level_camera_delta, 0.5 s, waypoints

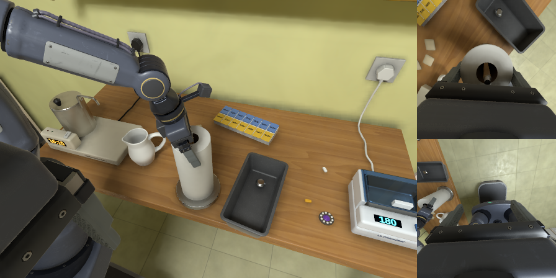R -115 190 19, 0 100 0, -37 0 -93, 110. L -65 467 412, 26 97 6, 21 0 -98, 98. Camera 675, -3 73 68, 100 5 0

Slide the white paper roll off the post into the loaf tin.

R500500500 L501489499500500500496
